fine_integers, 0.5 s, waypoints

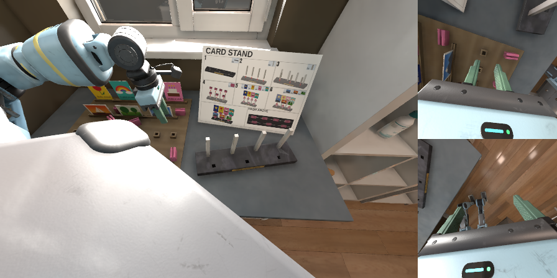R 375 -270 287, 1 1 -100, -1 -100 -1, 110. L 371 380 140, 7 -10 -99, -76 -65 1, 33. Base. Head 38 54. Camera 191 45 480, 46 36 -81, 61 -79 0
37523,-27033,28680,-31325,168,-116,11000,37115,37961,14034,27950,-12955,1675,3306,0,0,0,6621,9411

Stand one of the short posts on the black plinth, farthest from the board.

37497,-27037,28684,-31334,169,-113,11000,29625,50547,8823,26985,-13808,2848,3606,-10,-5,1,6618,9411
